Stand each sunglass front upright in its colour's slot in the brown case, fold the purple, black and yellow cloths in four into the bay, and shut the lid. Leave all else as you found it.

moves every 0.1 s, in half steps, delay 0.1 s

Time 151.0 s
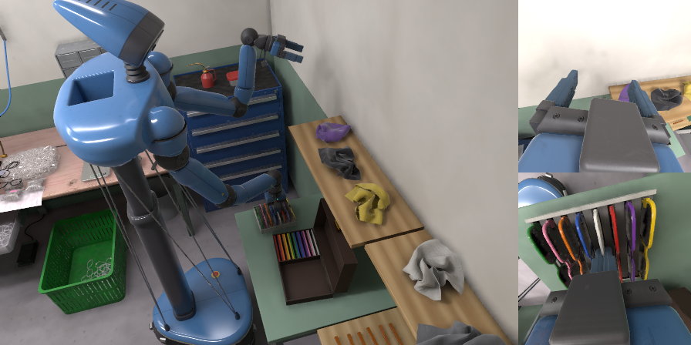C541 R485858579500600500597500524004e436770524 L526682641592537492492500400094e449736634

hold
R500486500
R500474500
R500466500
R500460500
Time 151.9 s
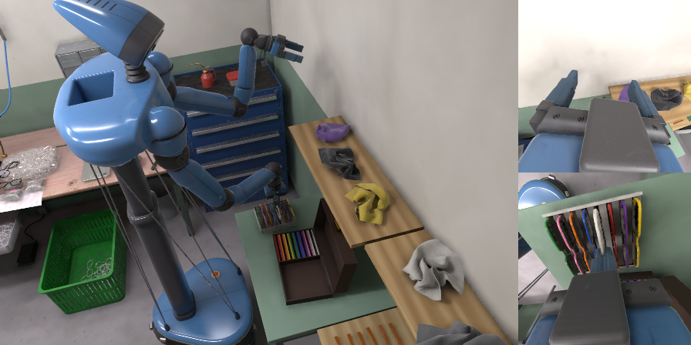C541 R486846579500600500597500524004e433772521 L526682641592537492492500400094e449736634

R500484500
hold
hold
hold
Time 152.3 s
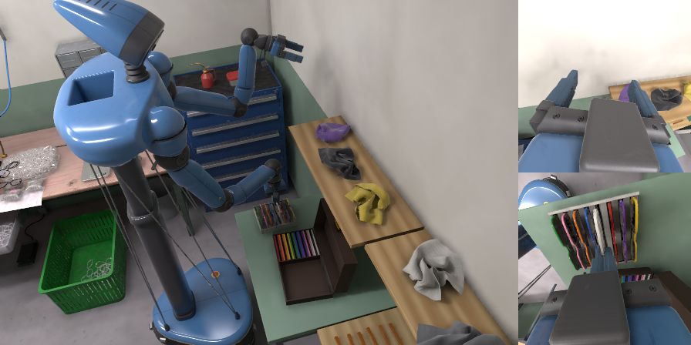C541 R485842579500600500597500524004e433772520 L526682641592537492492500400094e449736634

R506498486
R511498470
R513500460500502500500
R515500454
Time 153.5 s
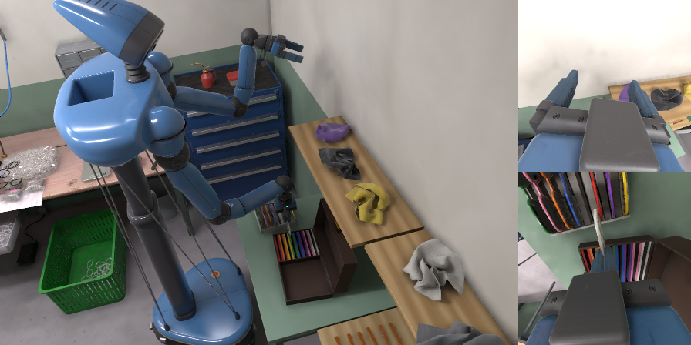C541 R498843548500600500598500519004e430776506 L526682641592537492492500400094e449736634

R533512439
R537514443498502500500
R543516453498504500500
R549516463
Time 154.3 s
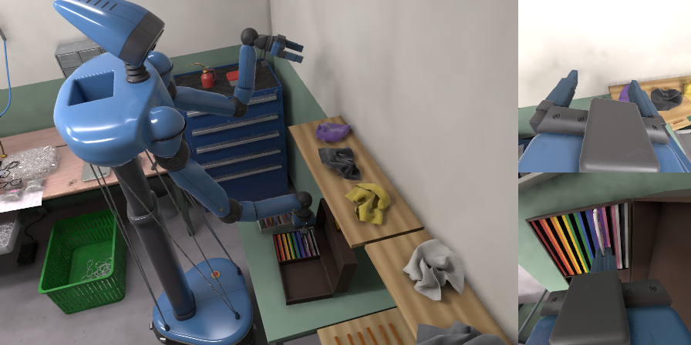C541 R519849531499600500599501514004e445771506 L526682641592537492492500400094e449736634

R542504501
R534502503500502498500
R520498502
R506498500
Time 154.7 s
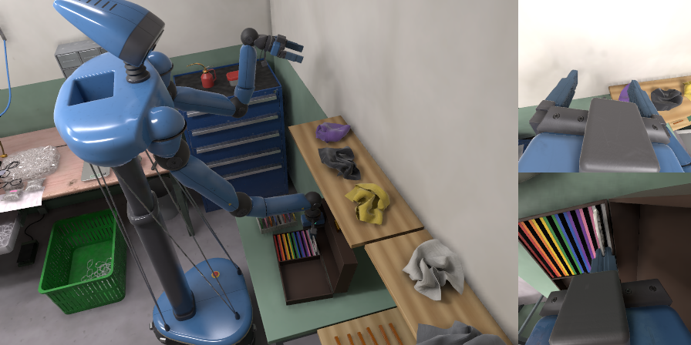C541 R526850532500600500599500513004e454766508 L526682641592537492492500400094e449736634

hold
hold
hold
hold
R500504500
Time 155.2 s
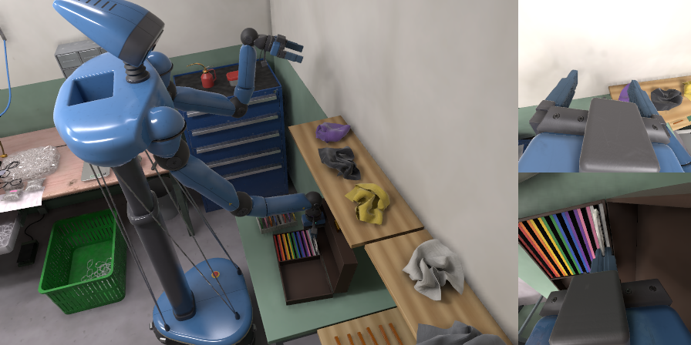C541 R526850531500600500599500513004e454766508 L526682641592537492492500400094e449736634

R498510500
R498510500
R500510502
R500510500
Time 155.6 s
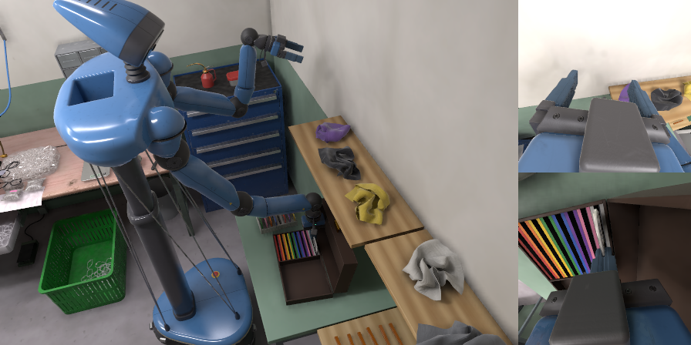C541 R526852531500600500599500513004e454766508 L526682641592537492492500400094e449736634

R500510500
R500510500
R500510500
R500510500
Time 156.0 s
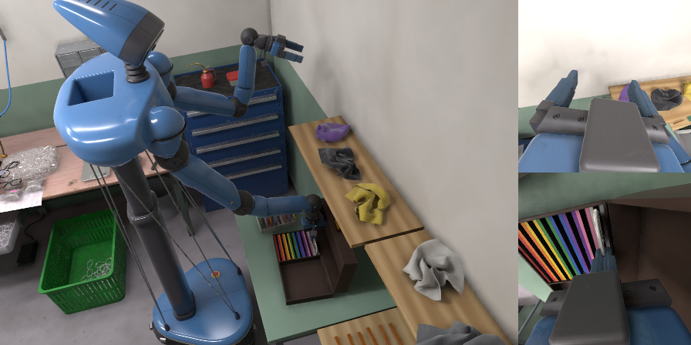C541 R526855532500600500599500513004e456765509 L526682641592537492492500400094e449736634

R500510500
R498510500
R500510500
R500508500
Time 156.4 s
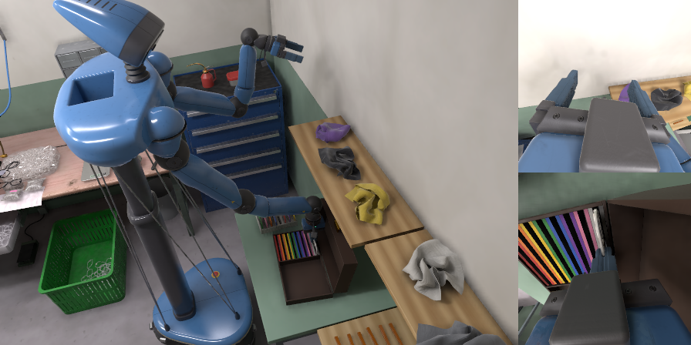C541 R526857532500600500599500513004e457764509 L526682641592537492492500400094e449736634

R500504500
hold
hold
R500500500500500500515
R500500500500500500510
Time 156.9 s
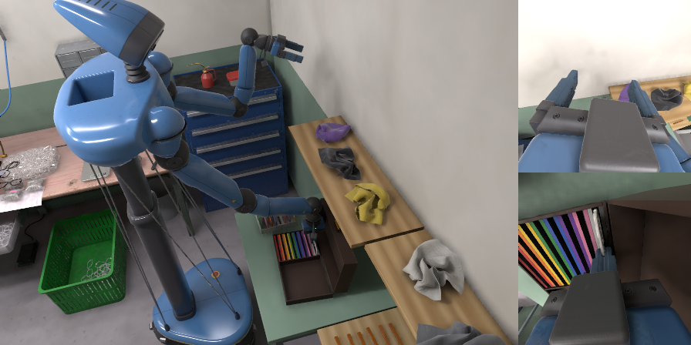C541 R526858532500600500599500513004e458763509 L526682641592537492492500400094e449736634

hold
hold
hold
hold
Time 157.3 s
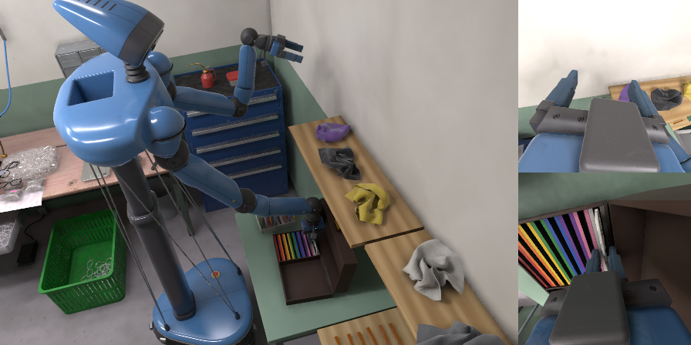C541 R526858532500600500599500513016e458763509 L525682641592537492492500400094e449736634

hold
hold
hold
hold
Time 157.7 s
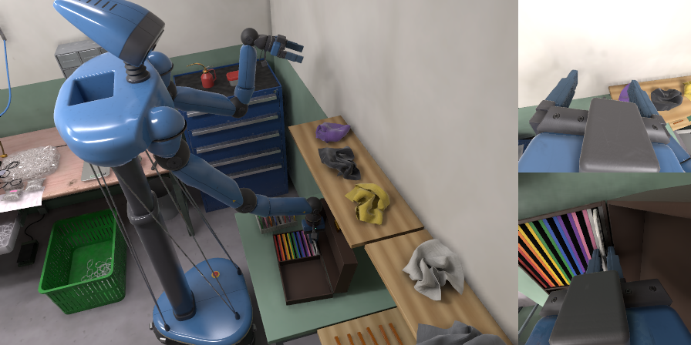C541 R526858532500600500599500513014e458763509 L526682641592537492492500400094e449736634

hold
hold
R500492500
R500482500
R498474500
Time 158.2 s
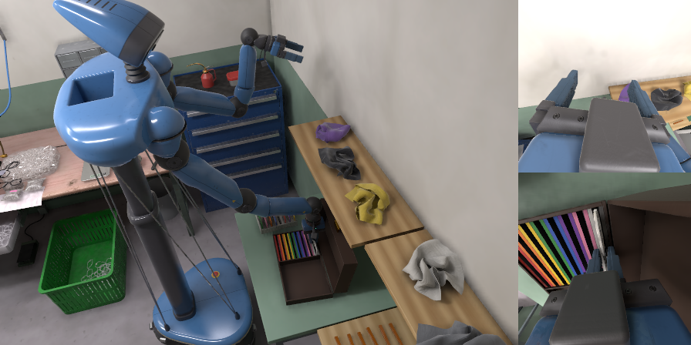C541 R526857532500600500599500513014e457764509 L526682641592537492492500400094e449736634

R496468500
R484470500
R472472500
R456482501
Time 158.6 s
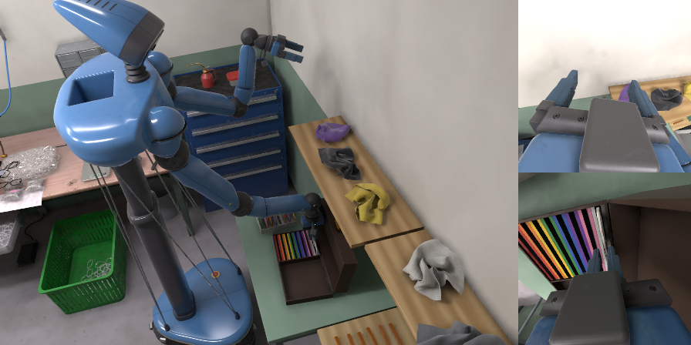C541 R525851532500600500599500513014e452767508 L526682641592537492492500400094e449736634

R444488505500498500500
R436492517500496500500
R434494529500496502500
R433494541500496502500
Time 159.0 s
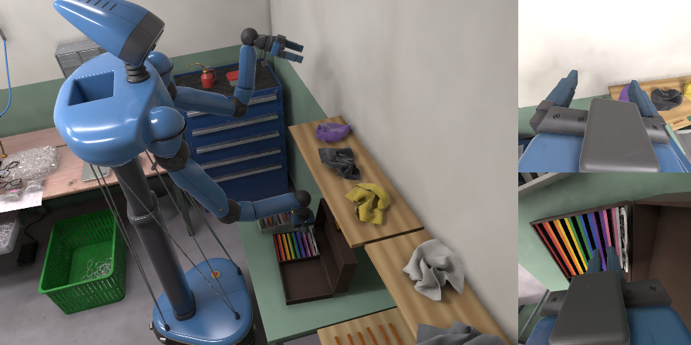C541 R511848534500600500599500515014e437774505 L526682641592537492492500400094e449736634

R435494549500496500500
R437494555500494500500
R437494559500494502500
R439494561500496502500
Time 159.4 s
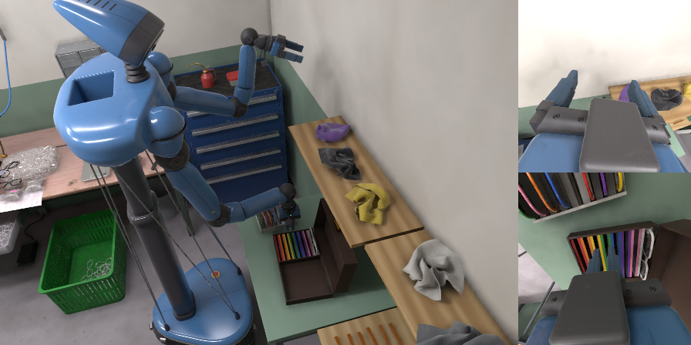C541 R499846544501600500598500518014e429776505 L526682641592537492492500400094e449736634

R439494561500496500500
R441494561502496500500
R443496559502494502500
R447498557
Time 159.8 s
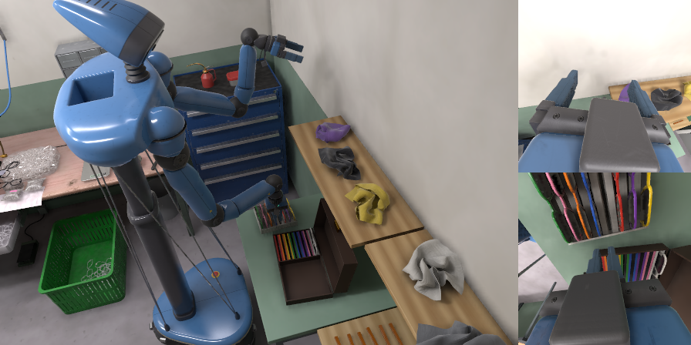C541 R483845559500600500598500522014e423777507 L526682641592537492492500400094e449736634

R451502557500496500500
R455506551
R459512545
R469522533
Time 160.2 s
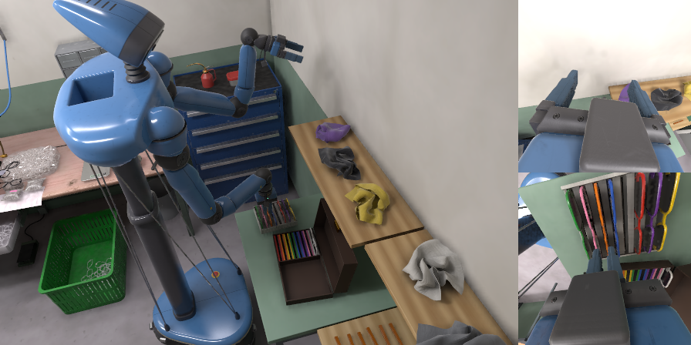C541 R473846571500600500597500524014e422777510 L526682641592537492492500400094e449736634

R478526522
R490516510
R498504502
hold
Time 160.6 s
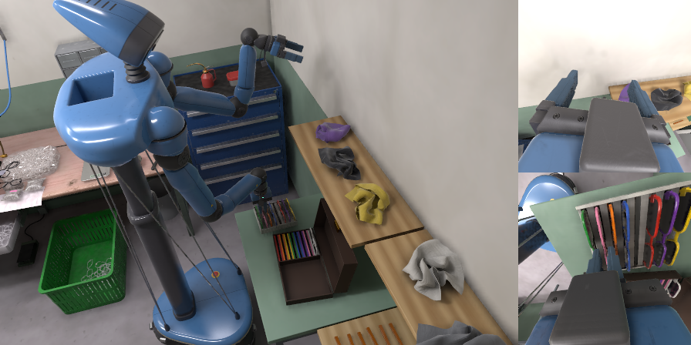C541 R469850575500600500597500524014e422776512 L526682641592537492492500400094e449736634

hold
R500510500
R500520500
R500526500
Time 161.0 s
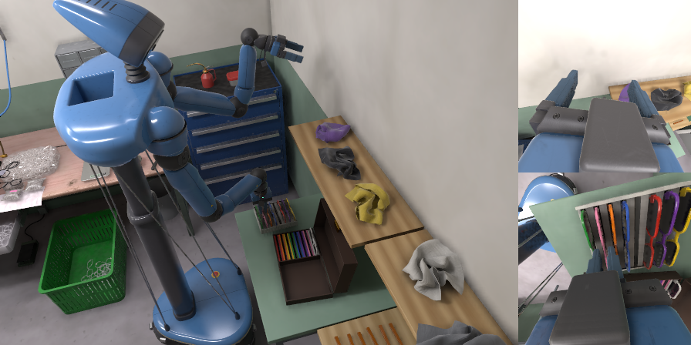C541 R469852575500600500597500524014e423776512 L526682641592537492492500400094e449736634

R500528500
R500524500
R500518500
hold
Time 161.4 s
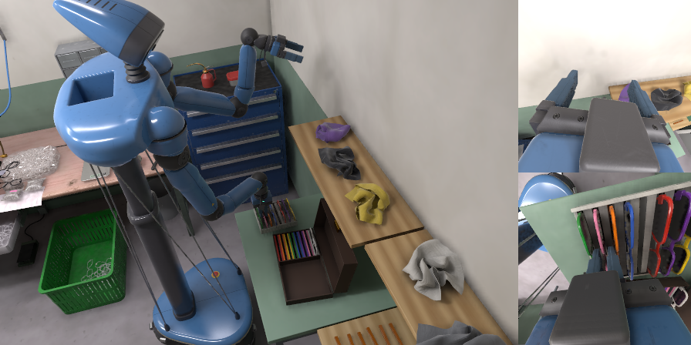C541 R469858575500600500597500524014e424776514 L526682641592537492492500400094e449736634

hold
R498500500
hold
hold
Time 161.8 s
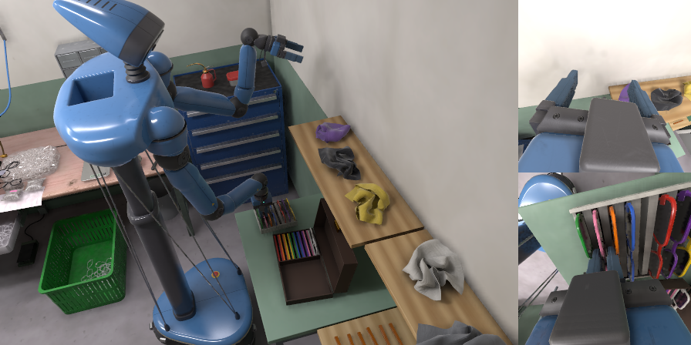C541 R469858575500600500597500524014e424776514 L526682641592537492492500400094e449736634

hold
R500498500500500500496
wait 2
R500500500500500500497
hold
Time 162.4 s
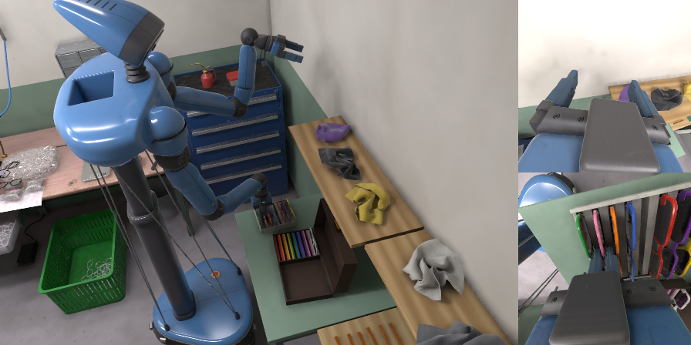C541 R469858575500600500597500524005e424776514 L526682641592537492492500400094e449736634

R500500500500500500497
hold
hold
R500500500500500500506
hold
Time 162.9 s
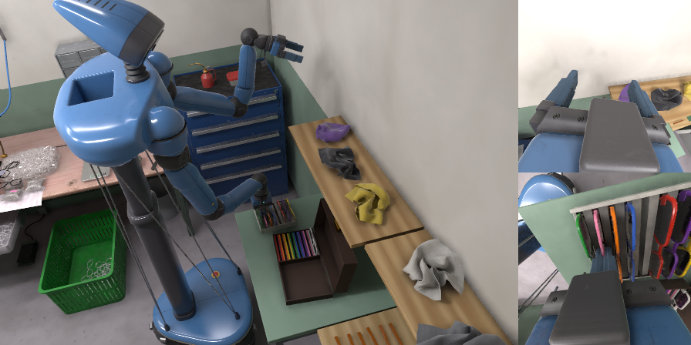C541 R469858575500600500597500524004e424776514 L526682641592537492492500400094e449736634

hold
hold
hold
R500492500
R500482500
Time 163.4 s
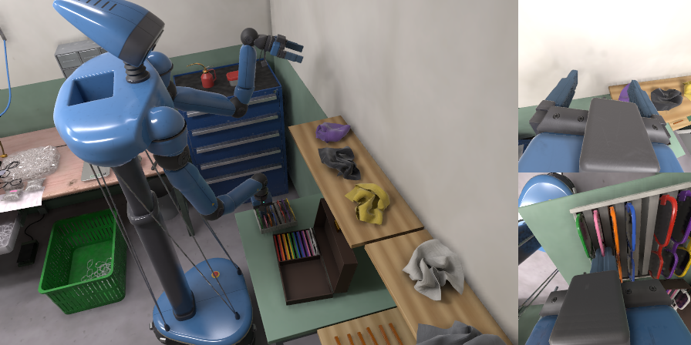C541 R469858575500600500597500524004e424776513 L526682641592537492492500400094e449736634

R500472498
R500462498
R500454500
R500450498
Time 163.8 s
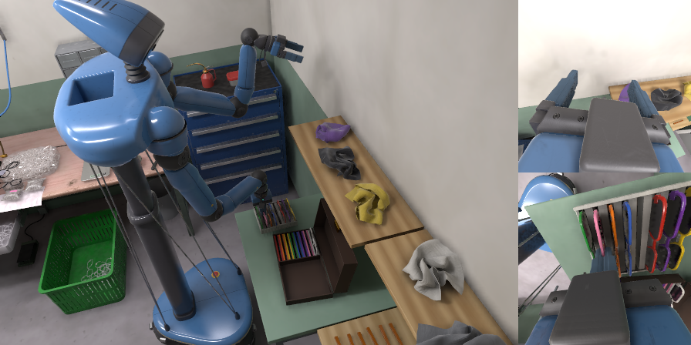C541 R469852575500600500597500524004e423776512 L526682641592537492492500400094e449736634

R506456494
R516464488
R526474478
R535482467500502500500
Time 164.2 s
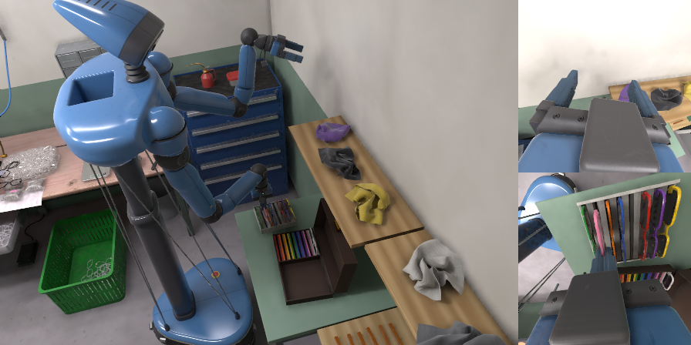C541 R471842573500600500597500524004e422777510 L526682641592537492492500400094e449736634

R545488459500504500500
R551492455500504500500
R555496453500504500500
R557498451498504498500
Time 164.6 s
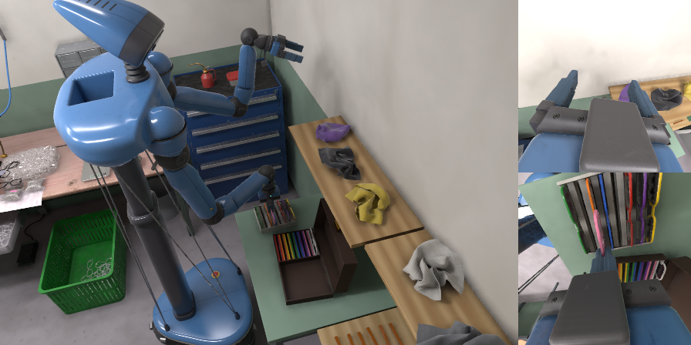C541 R480840565500600501598500522004e424777508 L526682641592537492492500400094e449736634

R557500449498504498500
R559498449500504500500
R561498449500506500500
R561500447
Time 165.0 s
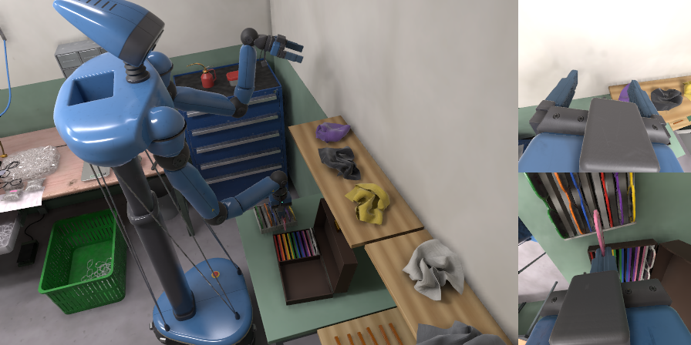C541 R495839553499600500598500518004e430776507 L526682641592537492492500400094e449736634

R559500447500504498500
R557500449500506498500
R555500453
R551504455498504500500
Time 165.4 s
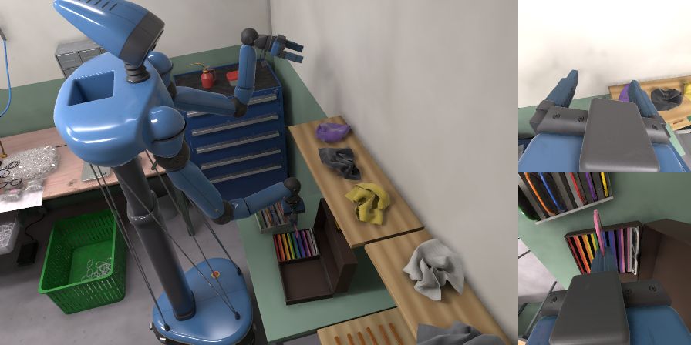C541 R508840541500600501599500515004e437774506 L526682641592537492492500400094e449736634

R545508459
R541512465
R532518473
R522524482
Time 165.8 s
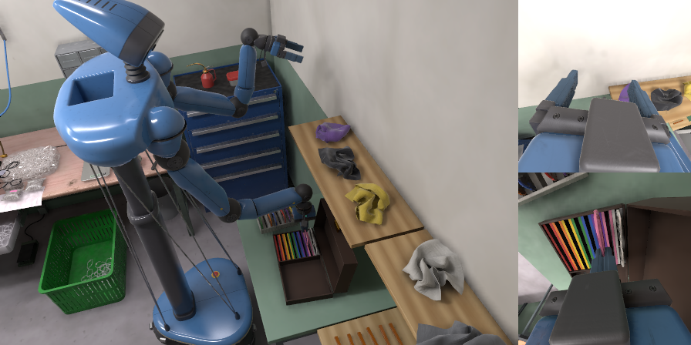C541 R517842533500600500599500513004e443772506 L526682641592537492492500400094e449736634

R510526490
R502522496
R498522500
R498522500
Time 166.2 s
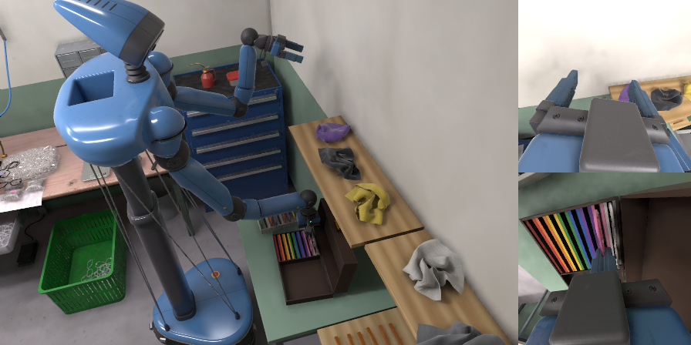C541 R520848531500600500599500513004e447770506 L526682641592537492492500400094e449736634

R500514500
hold
hold
hold
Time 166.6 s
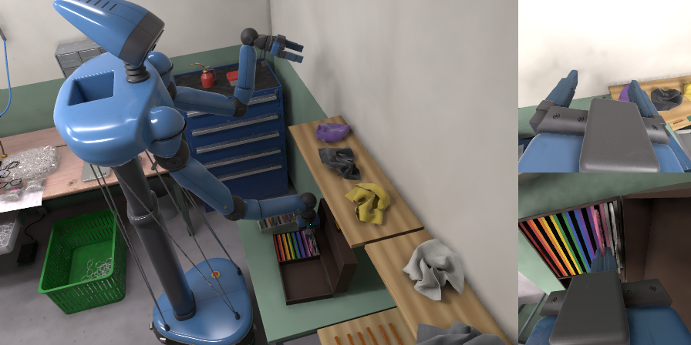C541 R520850531500600500599500513004e447770506 L526682641592537492492500400094e449736634

hold
R498504500
R500508500
R500510500
R500510500
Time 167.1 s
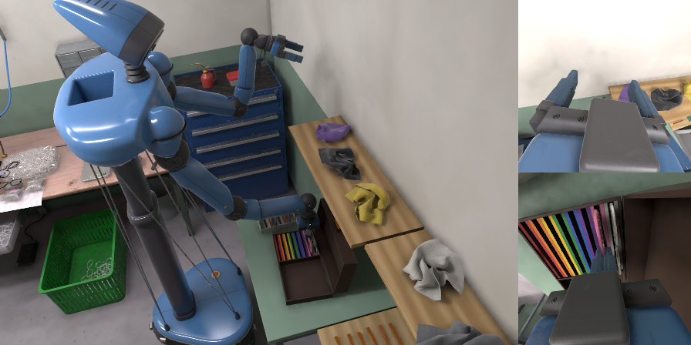C541 R520852531500600500599500513004e448770507 L526682641592537492492500400094e449736634

R500510500
R500510500
R500510500
R500510500
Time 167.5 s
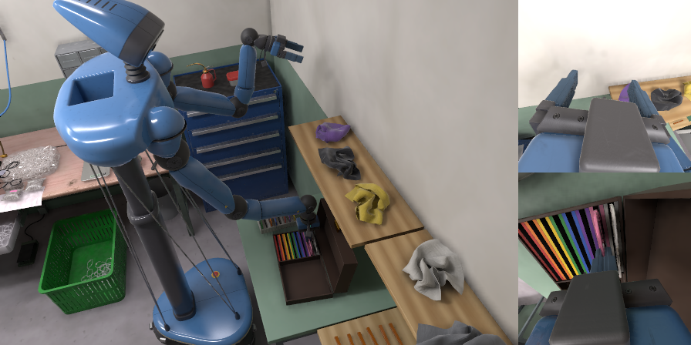C541 R520854531500600500599500513004e448769507 L526682641592537492492500400094e449736634

R500510500
R498510500
R500510500
R500510500
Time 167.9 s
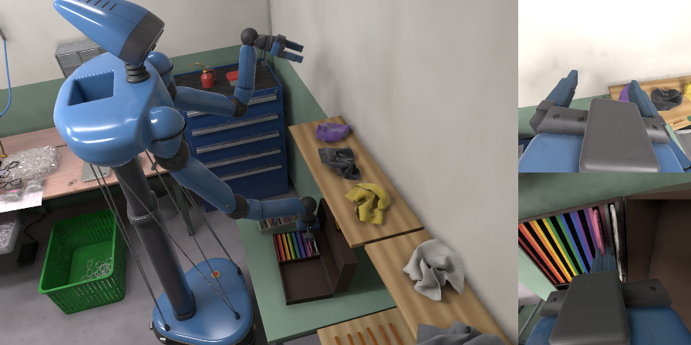C541 R520857531500600500599500513004e450768507 L526682641592537492492500400094e449736634

R500508500
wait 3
R498500500500500500514
R498500500500500500510
hold
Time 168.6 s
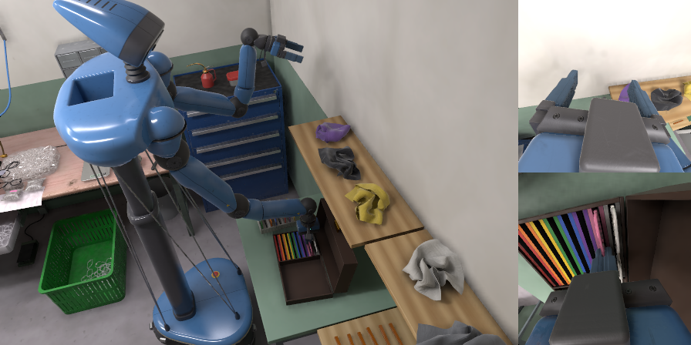C541 R520858531500600500599500513004e450768507 L526682641592537492492500400094e449736634

hold
hold
hold
hold
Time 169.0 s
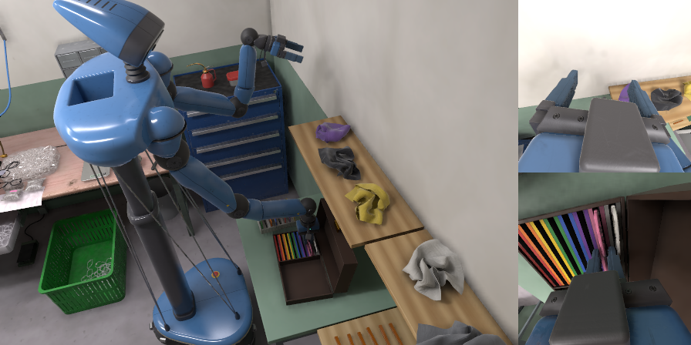C541 R520858531500600500599500513014e450768507 L526682641592537492492500400094e449736634

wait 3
R500492500
R500482500
R500474500
R500466500
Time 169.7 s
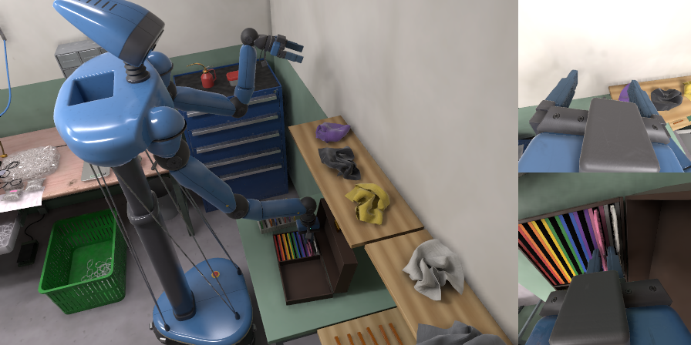C541 R520856531500600500599500513014e449769507 L526682641592537492492500400094e449736634

R496462506
R490462516
R485466534500498500500
R477474550500496500500
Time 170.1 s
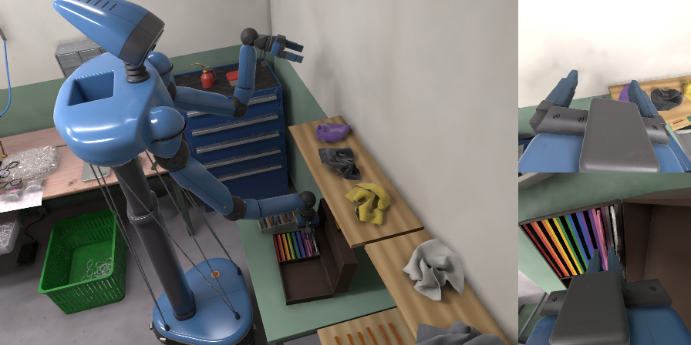C541 R519847534500600500599500514014e445771507 L526682641592537492492500400094e449736634

R469484565500496500500
R467492571500496500500
R465496575500494502500
R465498579500494502500
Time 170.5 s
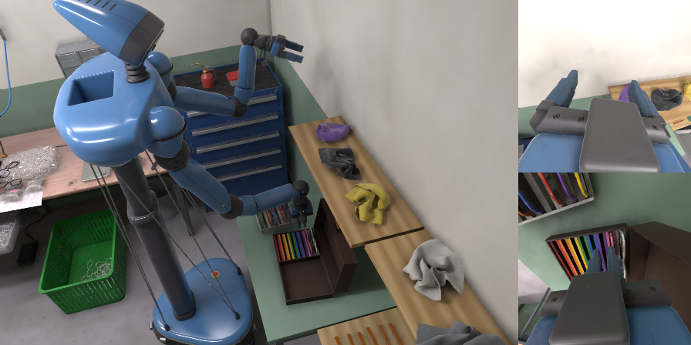C541 R512844548500600500599500517014e442771512 L526682641592537492492500400094e449736634

R465498581502494500500
R463498579502494500500
R463500577500494500500
R465500573500494500500
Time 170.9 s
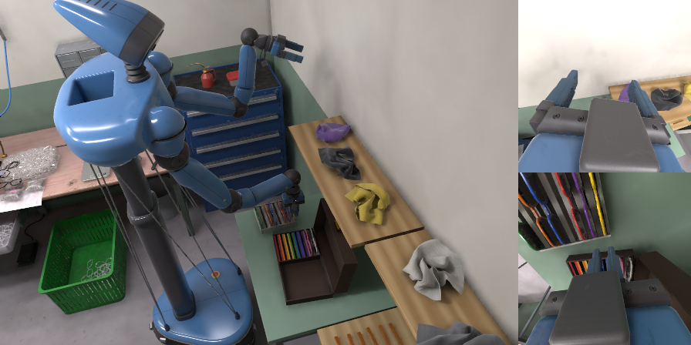C541 R504844566500600500598500522014e442769520 L526682641592537492492500400094e449736634

R469506567
R473514558502498500500
R481524542
R488530526
